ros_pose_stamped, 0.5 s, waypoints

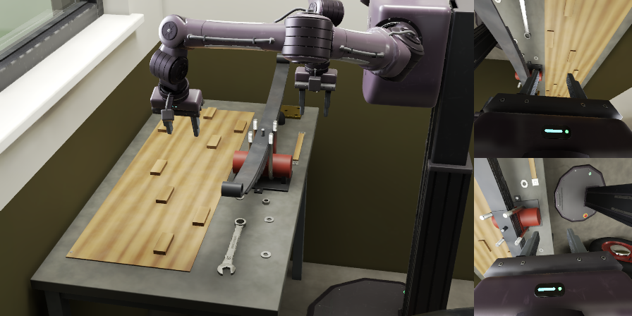R 267 -4 233, 0 -1 -100, -100 0 0, 56. L 557 317 304, 0 -39 -92, 100 0 0, 56. Base. Camera 153 1669 988, 17 -86 -48, -98 -19 -1
right_pose: {position: {x: 0.2666, y: -0.0044, z: 0.2330}, orientation: {x: 0.705, y: -0.709, z: 0.003, w: 0.001}}
right_gripper: {position: 0.0559}
left_pose: {position: {x: 0.5570, y: 0.3166, z: 0.3036}, orientation: {x: 0.695, y: 0.691, z: -0.139, w: 0.142}}
left_gripper: {position: 0.0559}
base: {forward: 0.0000, left: 0.0000, turn_left: 0.000}

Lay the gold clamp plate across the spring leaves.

right_pose: {position: {x: 0.2719, y: -0.0308, z: 0.1822}, orientation: {x: 0.705, y: -0.709, z: 0.003, w: 0.001}}
right_gripper: {position: 0.0749}
left_pose: {position: {x: 0.5008, y: 0.3201, z: 0.2821}, orientation: {x: 0.695, y: 0.691, z: -0.140, w: 0.142}}
left_gripper: {position: 0.0509}
